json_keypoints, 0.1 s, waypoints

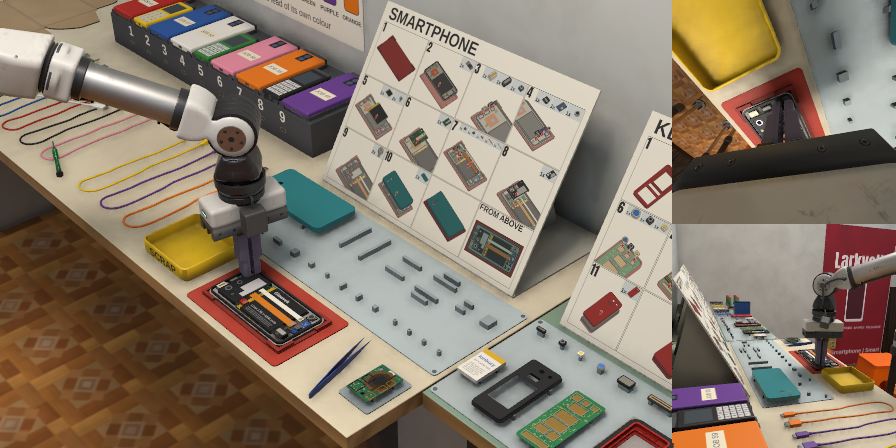R 722 -35 26, 0 0 -100, 89 -45 0, 4. Camera -232 -897 949, 67 49 -56, 57 -82 -5
{"arm": {"points": [721.7, -34.4, 145.7, 710.9, -29.1, 25.7, 732.2, -40.0, 25.7]}}

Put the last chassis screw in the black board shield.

{"arm": {"points": [721.6, -34.3, 145.6, 710.0, -28.2, 25.6, 732.9, -40.8, 25.6]}}
